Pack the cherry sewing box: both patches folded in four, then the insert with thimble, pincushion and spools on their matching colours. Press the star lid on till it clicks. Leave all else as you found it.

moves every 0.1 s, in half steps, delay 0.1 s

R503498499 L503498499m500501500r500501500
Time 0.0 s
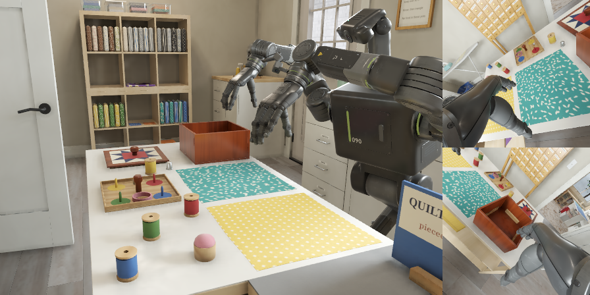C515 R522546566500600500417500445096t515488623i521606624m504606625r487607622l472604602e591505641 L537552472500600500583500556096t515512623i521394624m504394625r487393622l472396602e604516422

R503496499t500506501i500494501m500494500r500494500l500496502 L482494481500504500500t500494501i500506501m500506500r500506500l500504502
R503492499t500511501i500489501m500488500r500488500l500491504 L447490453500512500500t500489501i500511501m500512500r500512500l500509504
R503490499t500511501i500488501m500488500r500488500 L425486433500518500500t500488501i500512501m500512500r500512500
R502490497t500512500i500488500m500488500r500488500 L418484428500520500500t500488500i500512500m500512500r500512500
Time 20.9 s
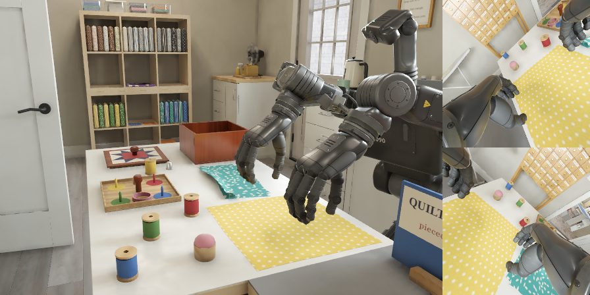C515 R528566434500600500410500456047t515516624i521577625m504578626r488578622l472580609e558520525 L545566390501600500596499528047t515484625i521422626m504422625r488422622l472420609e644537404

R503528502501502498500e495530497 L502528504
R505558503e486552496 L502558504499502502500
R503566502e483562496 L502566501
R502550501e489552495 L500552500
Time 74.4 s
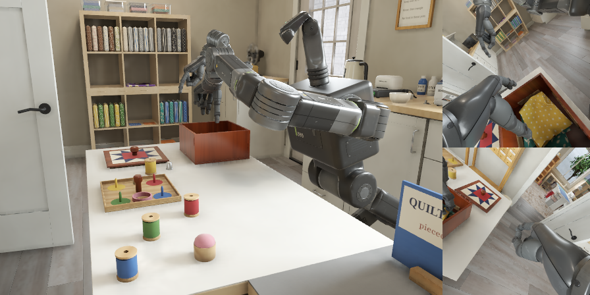C515 R476536604500600500407500464000t533578594i529610621m506540564r490537559l478538555e528538664 L495551543497600508537509407096t515512623i523395624m506394625r490459566l479461562e534528448

L482500469497484501500t500487502i500511501m500508500
L462502441497470498500t500485501i501514501m500512500
L453504426498464496500t500489500i501512500m500512500
L451504422497464498500t500491500i500511500m500512500
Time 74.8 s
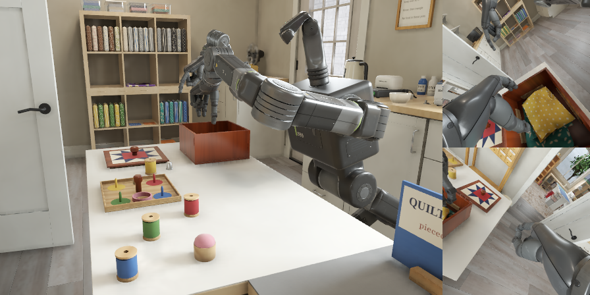C515 R476536604500600500407500464000t533578594i529610621m506540564r490537559l478538555e528538664 L491551537497600507546507412081t515500625i523406626m506402625r490459566l479461560e536528445

L452504425497464498500t500489500i500511500m500512500e519492474
L452502427497464498500t500488500i500511500m500512500e520488477
L453502426497462498500t500490500i500512500m500512500
L452502425496462499500t500491500i500505500m500511500
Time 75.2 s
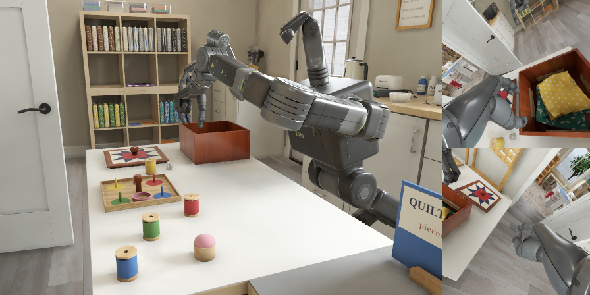C515 R476535604500600500407500464000t533578594i529610621m506540564r490537559l478538555e528538664 L480552521498600504568504427053t515487625i524421626m506418625r490459566l479461560e541526439

L452506425497464498500t500498500i500504500m500505500
L453510426497464498500t500497500m500504500
L460530435497468498500t500497499i500504499
L468550447497474501500t501489498i499506499m500506499r500500498l500499498e504514491
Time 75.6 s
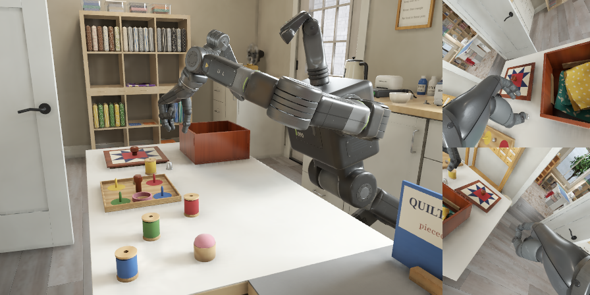C515 R476536604500600500407500464000t533578594i529610621m506540564r490537559l478538555e528538664 L470554505499600501585501448038t515480625i524428626m506427625r490459566l479461560e543526436

L482570469497486501500t500499500i500499500m501500500r500501500l500499500e502524489
L496574488i500498500m500499500
L501558498500500500500r500500501
L503530499i500499500
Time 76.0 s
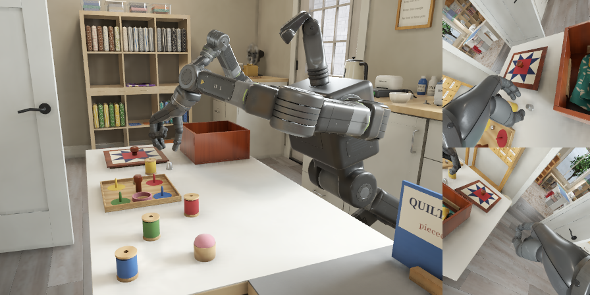C515 R476536604500600500407500464000t533578594i529610621m506540564r490537559l478538555e528538664 L465569497500600499591500459032t515477624i524429625m506429625r490460566l478461560e544532433

L503510499
L503502499
hold
hold
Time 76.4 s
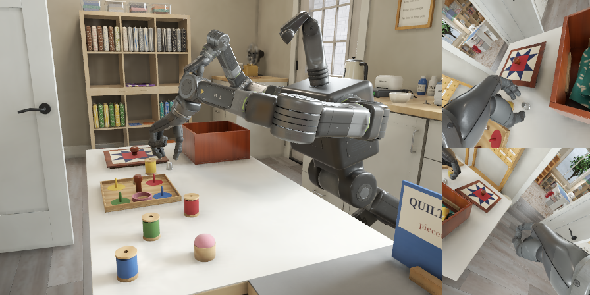C515 R477535604500600500407500464000t533578594i529610621m506540564r490537559l478538555e528538664 L465572497500600500591500459034t515478625i524429625m506429625r490460566l478460560e544533433

L506524502500498500500t500494500i500504500m500505500
L511548505
L509540504t500494500i500504500m500505500
L504514501t500495500i500504500m500505500
